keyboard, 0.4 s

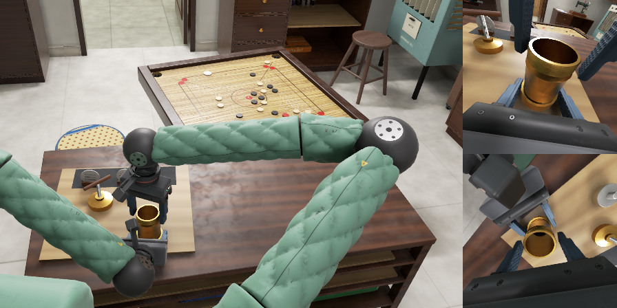R -151 804 746, 0 100 0, -95 0 30, 70. L -151 878 744, 0 42 91, 100 0 0, 68. Camera 904, 4 63 78, 100 -7 0

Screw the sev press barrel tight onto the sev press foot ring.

R> e10 x37 L> x10
